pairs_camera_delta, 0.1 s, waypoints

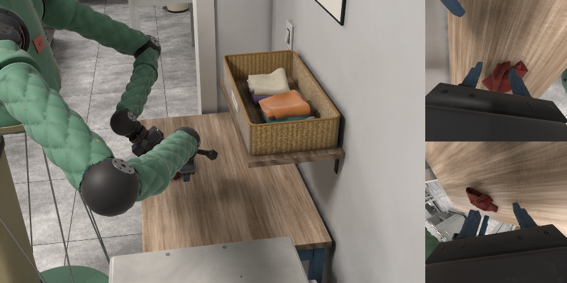R -90 85 1722, -5 41 91, 12 91 -40, 71. L -157 61 1832, 66 59 46, -73 65 21, 58. Base. Camera 1871, -3 -85 -52

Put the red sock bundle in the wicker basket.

R: position x=+0 y=+0 z=+0 | L: position x=+5 y=-12 z=+3 rotation rx=-2.4 ry=-11.8 rz=+3.3 grip=+9 | base forward=+0 left=+0 turn_left=+0.0
